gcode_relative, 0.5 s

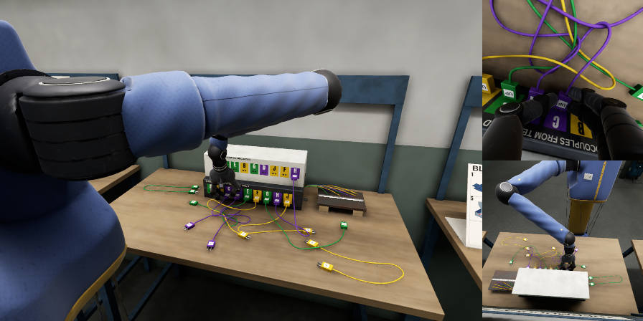R 793 -177 47, 34 1 -94, -22 97 -7, 15, tips 0 -20 174, 15 18 176, -15 18 177. Base. Camera -222 -562 667, 88 27 -38, 29 -96 -2

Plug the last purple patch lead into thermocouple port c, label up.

G91 G1 X6.1 Y-4.1 Z3.2 A-0.3 B3.3 C6.6 S0.4
